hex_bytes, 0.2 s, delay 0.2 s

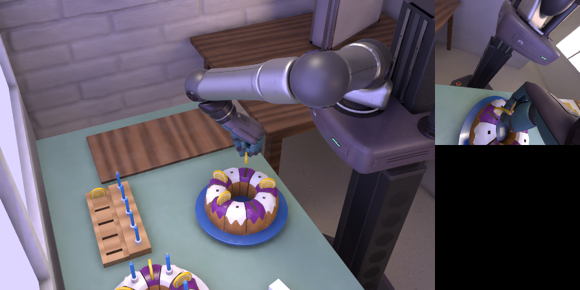R 74 787 887, 0 100 0, 99 0 -13, 0, tips 15 36 124, 16 55 125, 7 44 71, -10 41 63, -22 39 57. Base. Camera 945, 0 65 76, 100 0 0

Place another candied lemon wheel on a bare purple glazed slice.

800800800800800800FFF800800800800800800800800800800800800800800800800800800
